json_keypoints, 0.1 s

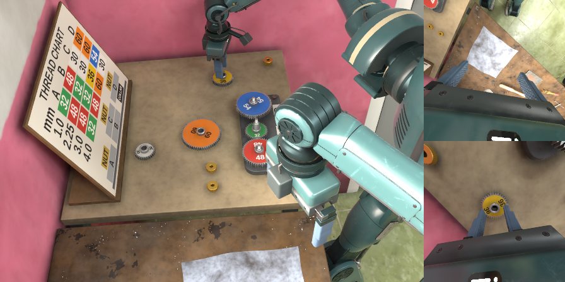R 222 -642 41, 0 0 -100, 65 76 0, 40. L 416 12 349, 0 0 -100, 0 100 0, 110. Base. Camera 665 317 979, -24 -59 -77, -89 45 -7
{"right": {"points": [222.6, -642.2, 161.0, 203.0, -664.4, 41.0, 241.9, -619.1, 41.1]}, "left": {"points": [416.4, 12.0, 468.9, 416.4, 77.0, 348.8, 416.5, -53.0, 348.9]}, "base": [0.0, 0.0, 0.000]}

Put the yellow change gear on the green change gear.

{"right": {"points": [222.5, -641.9, 158.6, 203.0, -664.3, 38.6, 241.8, -619.0, 38.6]}, "left": {"points": [416.4, 11.9, 468.9, 416.4, 76.9, 348.9, 416.5, -53.1, 348.9]}}
